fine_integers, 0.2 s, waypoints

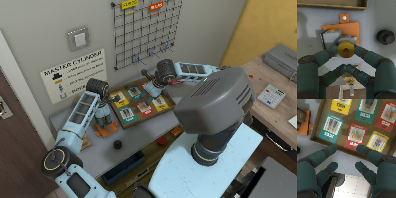R 422 -212 159, 29 2 -96, 7 -100 0, 34, tips 18 -25 131, 19 25 131, -19 25 131, -19 -25 131. L 506 -2 88, 1 0 -100, -97 24 -1, 21, tips 19 18 130, 19 -19 131, -19 -5 126, -19 5 126. Base. Camera 6 301 933, 41 -50 -76, -71 -70 8
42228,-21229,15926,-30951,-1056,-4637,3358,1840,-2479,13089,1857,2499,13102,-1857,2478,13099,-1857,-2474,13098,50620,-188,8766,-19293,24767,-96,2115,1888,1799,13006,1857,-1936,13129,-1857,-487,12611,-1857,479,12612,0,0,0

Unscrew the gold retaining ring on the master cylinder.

42245,-21225,15930,-30950,-1054,-4641,3335,1840,-2565,13086,1857,2464,13095,-1857,2513,13106,-1857,-2510,13106,49412,-245,8810,-26362,17142,13,650,1863,-1035,11557,1857,2316,10479,-1857,2063,10861,-1857,-2071,10862,-13,28,1
